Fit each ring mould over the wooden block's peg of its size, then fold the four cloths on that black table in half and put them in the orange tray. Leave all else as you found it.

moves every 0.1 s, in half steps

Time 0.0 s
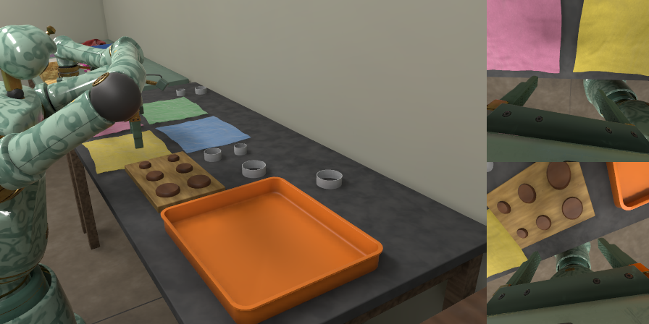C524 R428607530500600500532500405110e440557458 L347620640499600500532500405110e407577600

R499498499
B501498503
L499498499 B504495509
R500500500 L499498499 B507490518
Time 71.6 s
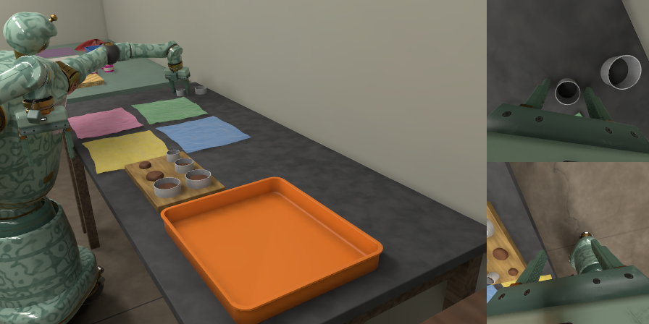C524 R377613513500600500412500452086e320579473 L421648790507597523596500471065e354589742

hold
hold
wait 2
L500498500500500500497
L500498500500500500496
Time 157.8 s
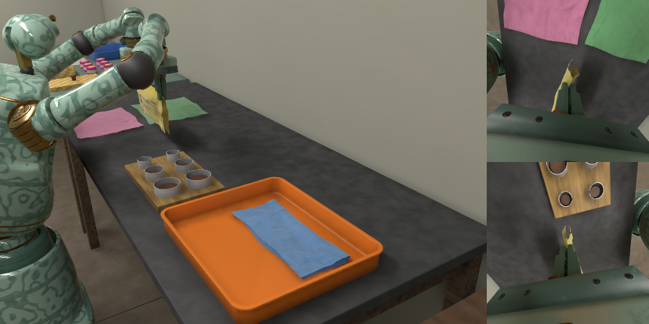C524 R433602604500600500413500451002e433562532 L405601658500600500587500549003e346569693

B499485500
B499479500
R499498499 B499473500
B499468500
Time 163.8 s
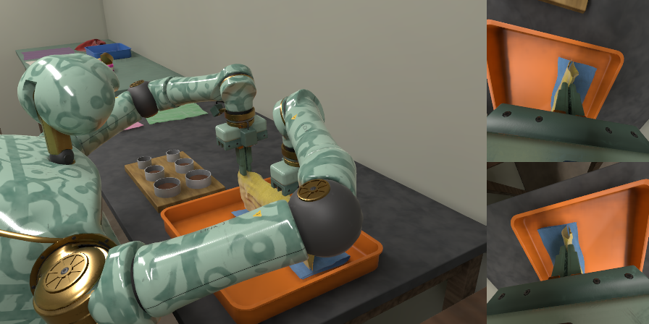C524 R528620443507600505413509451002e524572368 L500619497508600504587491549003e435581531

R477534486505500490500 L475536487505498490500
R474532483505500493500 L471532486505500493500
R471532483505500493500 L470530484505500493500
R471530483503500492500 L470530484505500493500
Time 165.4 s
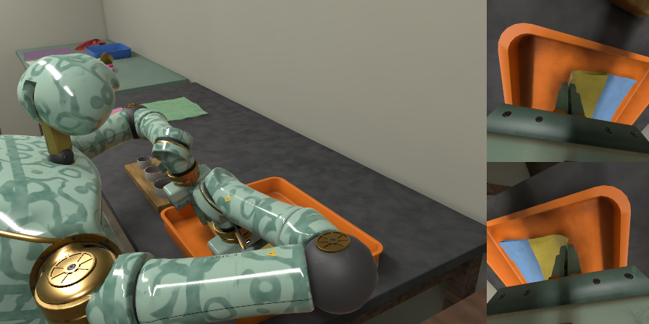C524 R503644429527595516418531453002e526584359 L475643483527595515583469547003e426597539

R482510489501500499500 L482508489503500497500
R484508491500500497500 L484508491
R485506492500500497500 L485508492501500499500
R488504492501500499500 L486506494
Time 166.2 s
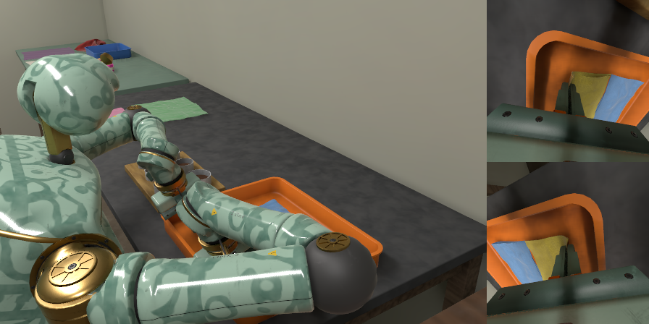C524 R498647426529594517418534453002e527586360 L470646481530594517582466547003e427598538

hold
R497498500500500500520 L499500499500500500520
hold
hold
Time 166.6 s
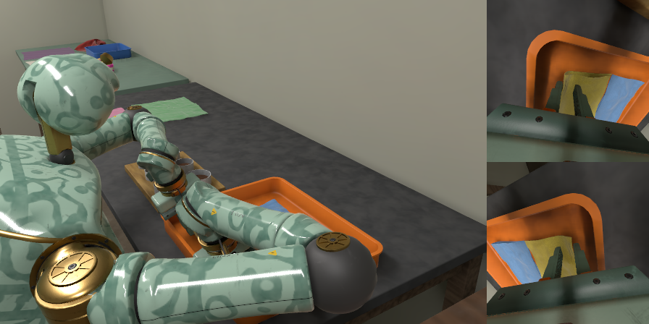C524 R498647426529594517418534453022e527586360 L470646480530594516582466547023e427598538

R500500500 L499498501
hold
hold
hold
R499492499 L499494499
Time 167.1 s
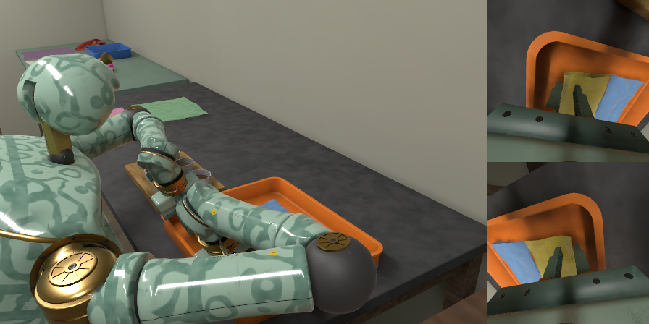C524 R498647426529594517418534453022e527586360 L470646481530594516582466547023e427598538

R496486498499500501500 L497486497500500503500
R495480497497500505500 L495480497498500507500
R493474495495500507500 L493474495497500508500
R493468495495500510500 L493468495494500508500
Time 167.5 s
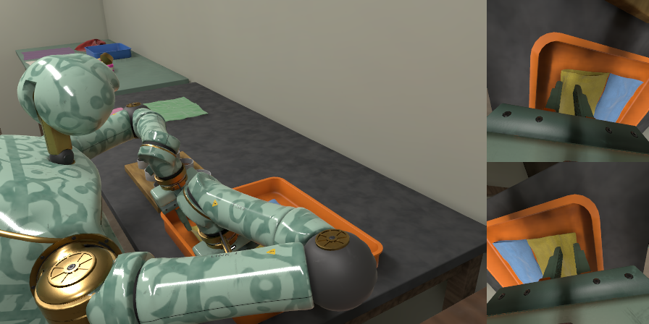C524 R497643426526595515417530452022e526584360 L469642480526595515583470547023e427596538

R492464494492500512500 L492464497492500512500
R496464496491500514500 L495462497492500515500
R497464497491500516500 L497462497491500516500
R499464499489500518500 L499464499489500518500
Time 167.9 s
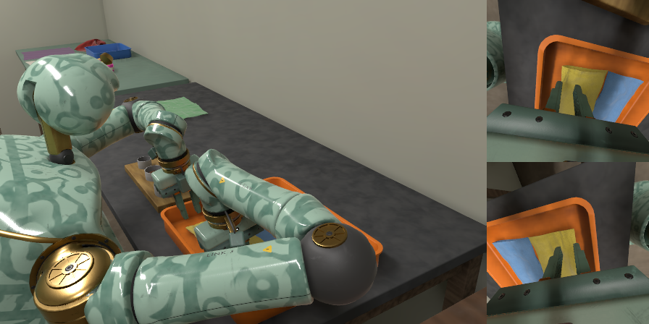C524 R496635425516598509415518451022e526580358 L468633479516598509585482549023e427592538

R499466501489500518500 L501466501489500518500
R499470501491500516500 L501470501491500516500e506490495
R500476500492500515500 L500476500494500514500e507496496
R500482500494500511500 L500482500495500510500
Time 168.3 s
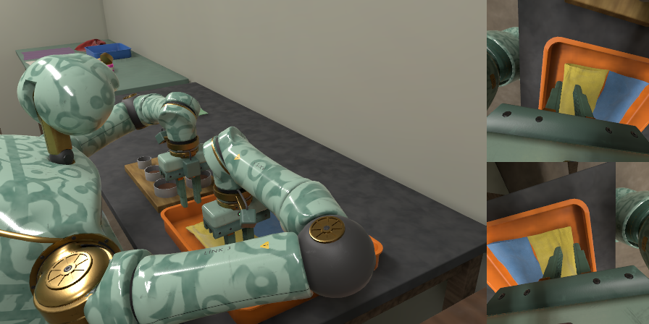C524 R497629425504600502413505450022e525578358 L468628480504600502587495550023e428590537

R500488500497500505500 L500488500495500507500
hold
R499498499499500501500
hold
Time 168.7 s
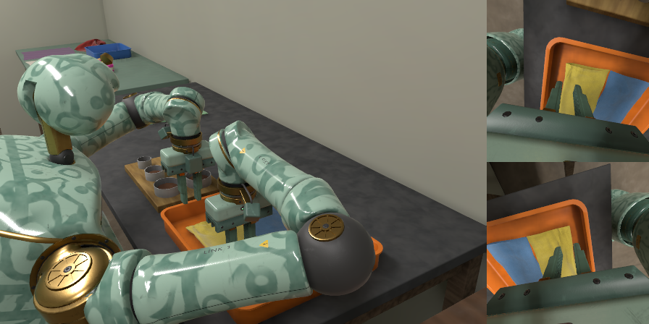C524 R497627425500600500413500450022e525577359 L469626480500600500587500550023e428589537

hold
hold
B500504500
B500509500
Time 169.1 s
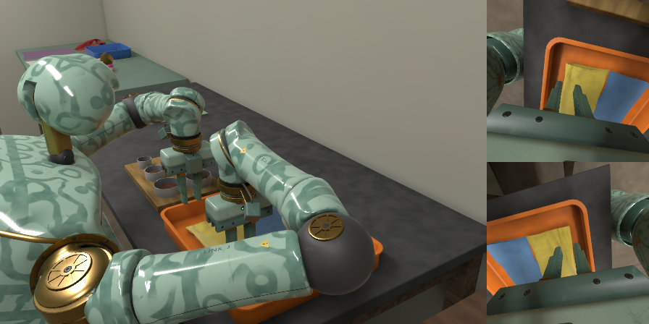C524 R497627425500600500413499450022e525577359 L469626480500600500587500550023e428589538

B500513500
L499498501 B500517500
B501521500
B501526500
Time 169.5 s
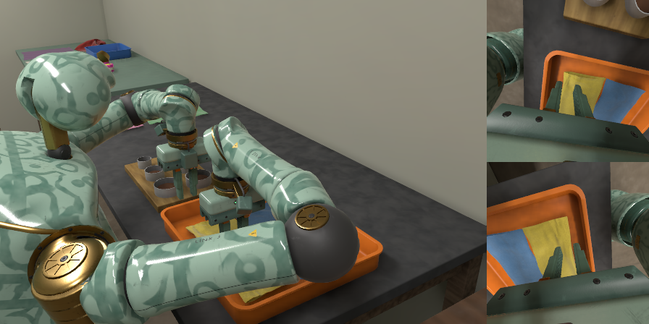C524 R493627432500600500413500450022e521577366 L465625486500600500587500550023e425589544

B501530500
B500534500
B500538500
B501541500
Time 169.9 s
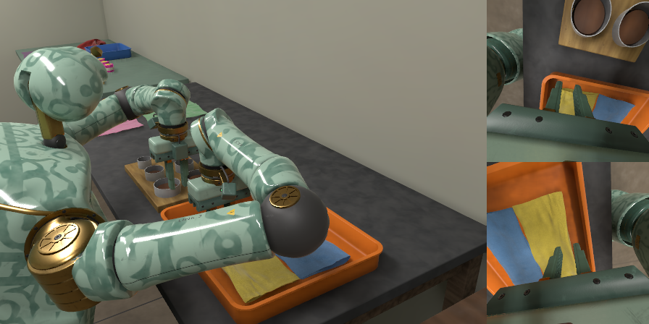C524 R486627445500600500413500450022e514577379 L458626500500600500587500550023e417589557

B501545500
B501549500
B501551500
B501555500
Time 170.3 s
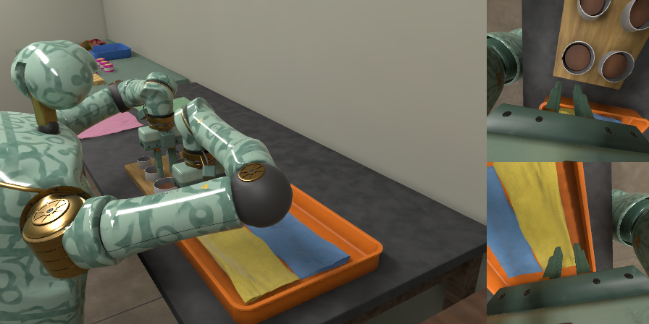C524 R476627464500600500413500450022e504577397 L447626518500600500587500550023e407589576

B501557501
B501560501
B501564500
B501566500
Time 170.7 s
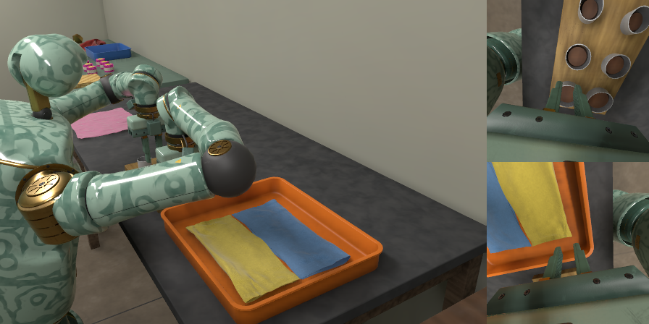C524 R463627487500600500413500450022e491577421 L435626542500600500587500550023e394589599

B501567500
B501568500
B501570500
R499498501 B501571500
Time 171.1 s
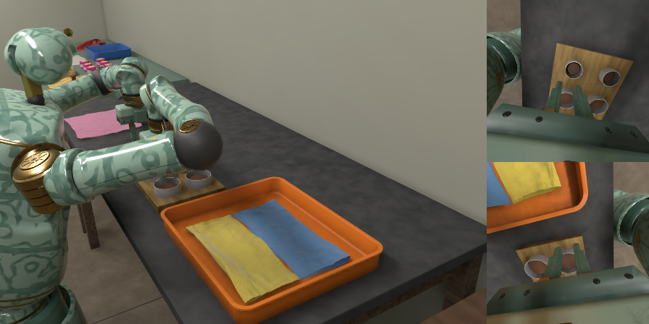C524 R448627514500600500413500450022e477577447 L420626568500600500587500550023e380589626

B502573500
B502574500
B501574501
B501574501
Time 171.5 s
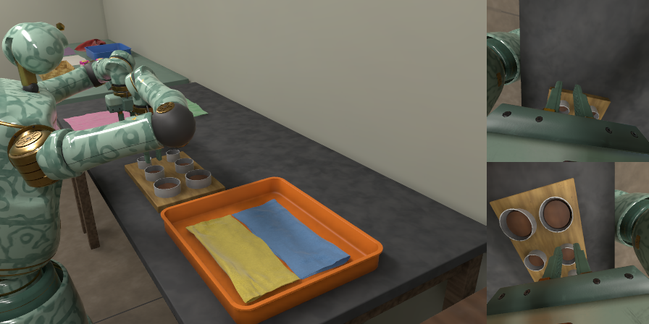C524 R433627543500600500413499450022e461577476 L404626597500600500587500550023e364589654

B501574500
B501574500
B501572500
B502572500
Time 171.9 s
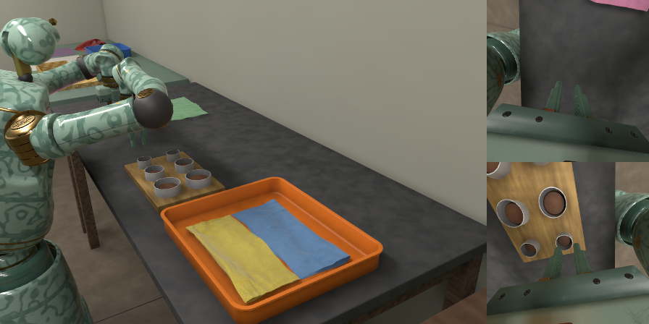C524 R417627571500600500413500450022e445577505 L388626626500600500587500550023e348589683

B502571500
B501569500
B501568500
B501565500
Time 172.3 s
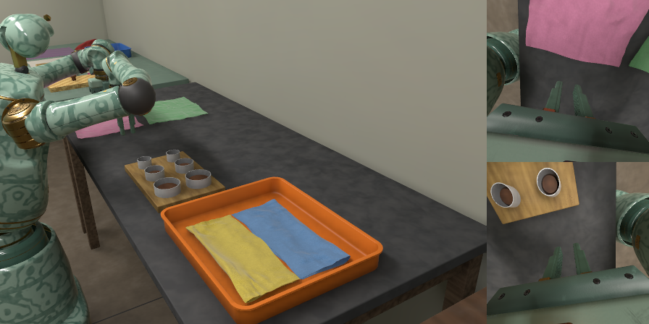C524 R402627599500600500413500450022e430577532 L373626653500600500587500550023e333589710

B501563500
B501561501
B501558501
B501556500
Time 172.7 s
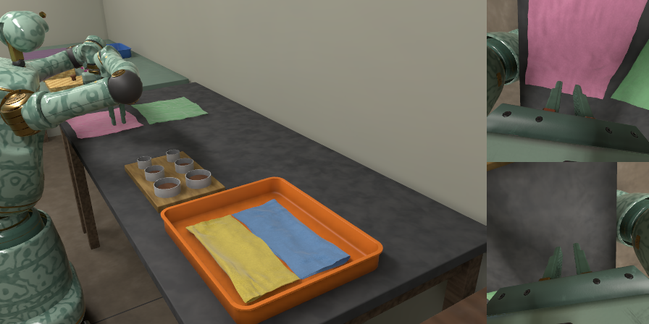C524 R388627623500600500414500450022e417577556 L360626677500600500587500550023e319589734

B501552500
B501549500
B501547500
B501543500
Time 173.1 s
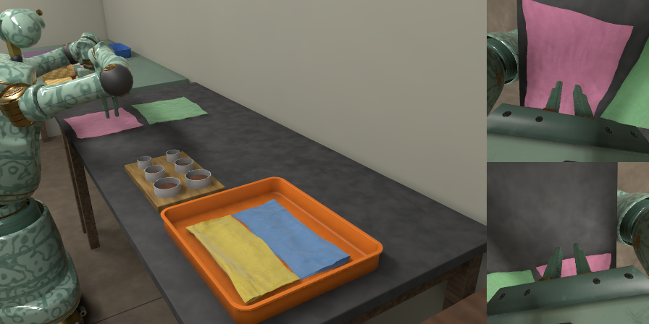C524 R378627642500600500413500450022e406577576 L349626696500600500587500550023e309589754

B501539500
B500535500
B500531500
B501527500
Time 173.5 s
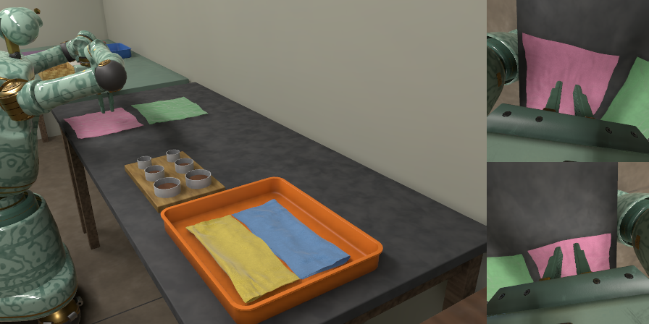C524 R370627656500600500414500450022e399577589 L341626710500600500587500550023e301589767

B501524500
B500519500
B500515500
B500510500
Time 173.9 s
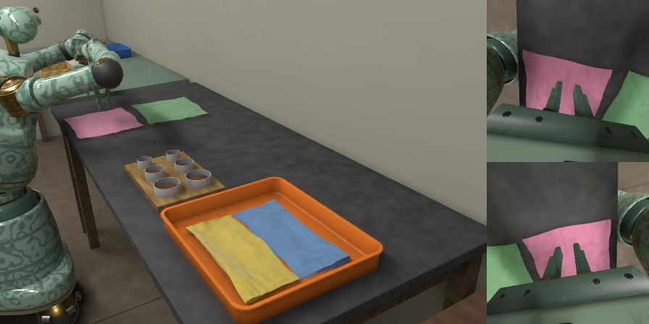C524 R366627664500600500414500450022e394577597 L337626718500600500587500550023e297589775

B500505500
hold
hold
hold
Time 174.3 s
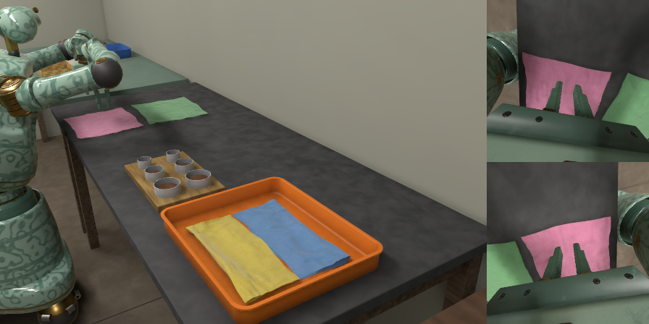C524 R365627665500600500414500450022e394577598 L337626719500600500587500550023e296589776

hold
R500504500500500500534 L499504499500500500534
R501512499 L499512499
R501520499 L500520500
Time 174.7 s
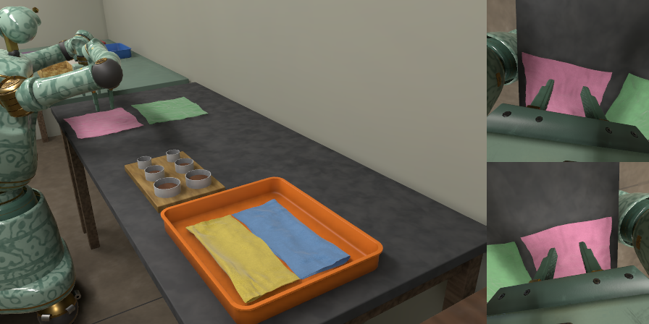C524 R365629665500600500414500450056e394578598 L337627719500600500587500550057e296590776

R500524497 L500526500
R503528497 L499530499501498499500
R503532497501498499500 L500534497
R503534497 L500534497
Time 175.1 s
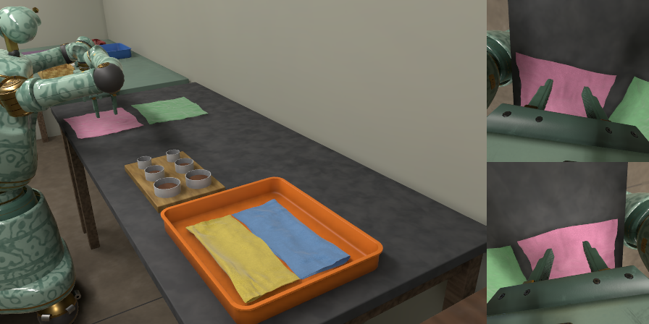C524 R366635664500600500414500449056e395582597 L337634719501600500586499551057e296594777

R501530499 L499532499
R501528499 L499530499
R501528499 L499528499
R500526500 L500526500
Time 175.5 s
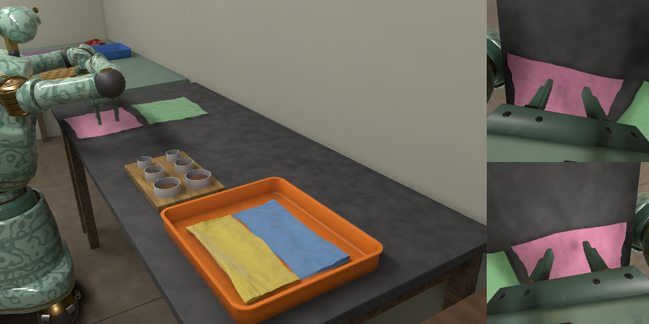C524 R367642664500600500414500449056e395586597 L337641719500600500586499551057e296598777

R499524499 L500522500500498500500
R499520499 L499520499
R500520500 L499520499
R500518500 L500518500
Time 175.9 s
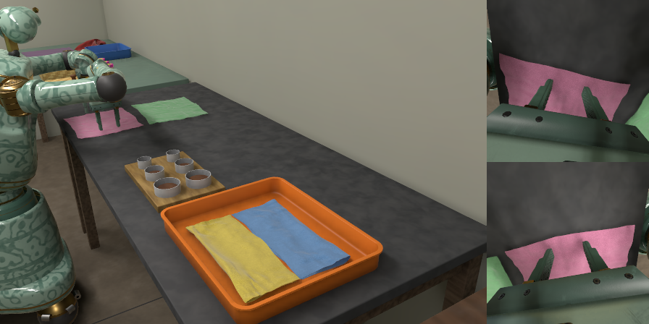C524 R367647664500600500414500449056e396589597 L337646719500600500586500552057e295601777

R499514499 L499516499
R499512499 L499514499
R500512500 L499512501
R500510500 L499508501
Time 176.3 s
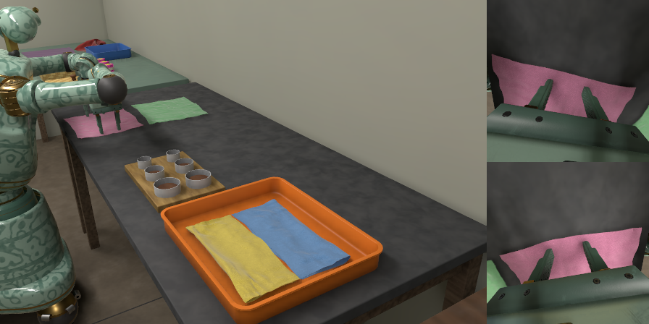C524 R367650664500600500414500449056e396590597 L337649719500600500586500551057e295603777

R497508500 L499506499
R499506499 L499506499
L499508499
R499508499
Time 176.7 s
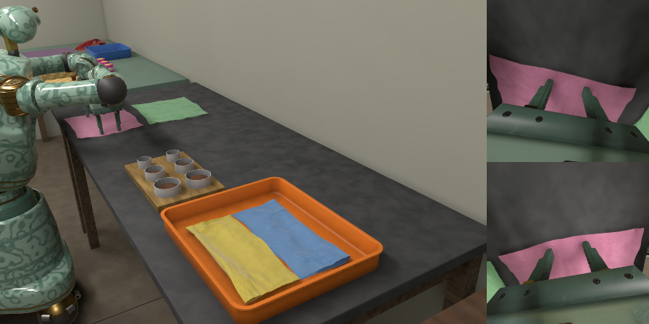C524 R367651664500600500414500449056e396591597 L337650719501600501586499552057e295604777

hold
hold
R499508501500500500497 L499508499499500501497
L499508499499500501508
R500508500501500499497 L499508499499500501497
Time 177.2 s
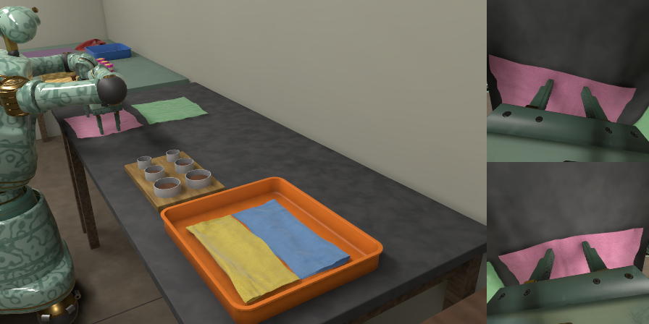C524 R367651664500600500414500449054e396591598 L337650719501600501586498552055e295604777

hold
R501508501500500500497
L499508499499500501497
R501508501501500499497
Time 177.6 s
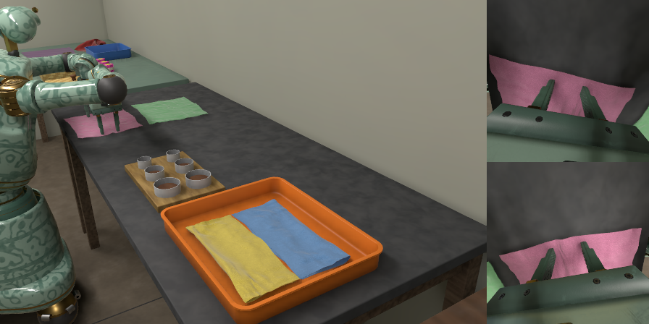C524 R366651664500600499414499449050e396591598 L337650719501600501586498552051e295604777

L499508499499500501497
R501508501501500501497
L497508500499500501497
R501508501501500499497
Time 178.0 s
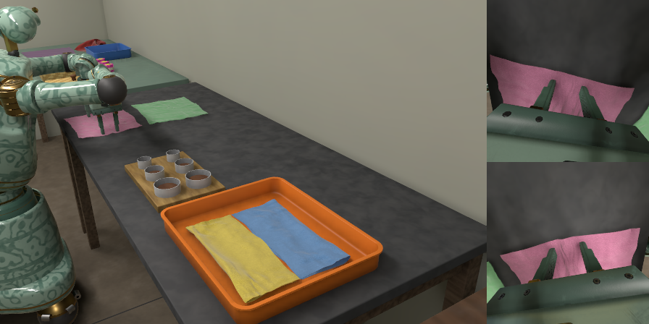C524 R366651664499600500414499449045e396591598 L337650719502600501586498551046e295604777

L499508499499500501497
R500508500500500500497
L500508500500500503497
R503508500501500499497
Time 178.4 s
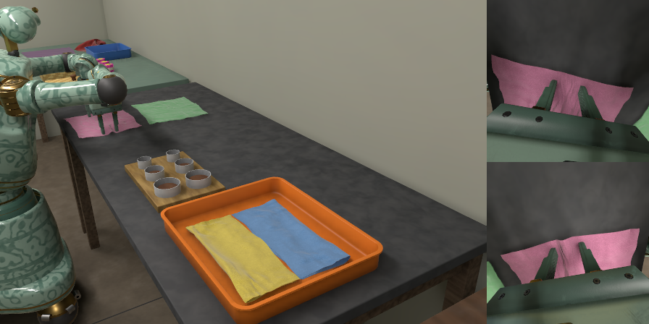C524 R366651664500600500414500449041e396591598 L337650719501600501586498552042e295604777

L497508500499500501497
R503508500500500500497
L497508500499500501497
R501508501501500499497
